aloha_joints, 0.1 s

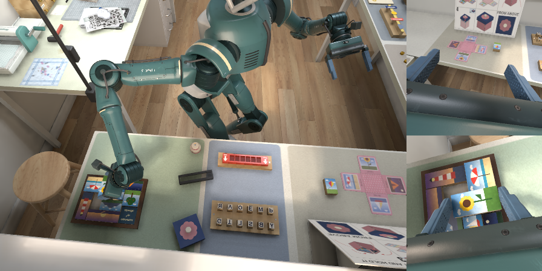R joints 79 138 -110 105 -126 84 126, -80 -686 72, -58 -33 -75, -51 86 1, 78. L joints 23 43 -11 138 -121 63 -5, 446 131 254, 68 -65 -34, -73 -64 -22, 110. Torso joints 308. Base. Camera 389 -701 907, -31 40 -86, 81 58 -2
[0.395, 0.759, -0.190, 2.401, -2.114, 1.094, -0.096, 1.00, 1.379, 2.411, -1.913, 1.836, -2.197, 1.474, 2.199, 0.71, 0.308, 0.000, 0.000, 0.000]

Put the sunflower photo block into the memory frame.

[0.394, 0.760, -0.189, 2.402, -2.113, 1.094, -0.096, 1.00, 1.381, 2.422, -1.917, 1.849, -2.204, 1.468, 2.208, 0.64, 0.308, 0.000, 0.000, 0.000]
